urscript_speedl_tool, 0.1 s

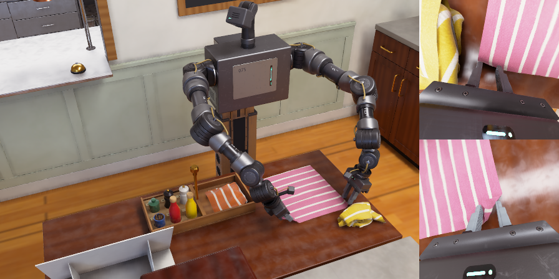R 255 1246 1237, 53 82 22, 33 3 -94, 30. L 514 1248 1324, -29 95 -6, -33 -4 94, 30. Base. Camera 1272, -3 57 82, 100 4 0

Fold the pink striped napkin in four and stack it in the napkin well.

speedl(in_tool([0.006, 0.047, -0.025, -0.06, -0.01, -0.05]), a=5) # right
rq_move(186) # right
speedl(in_tool([0.007, -0.055, -0.023, 0.09, 0.01, 0.03]), a=5) # left
rq_move(186) # left
set_base([0.000, 0.000, 0.00])
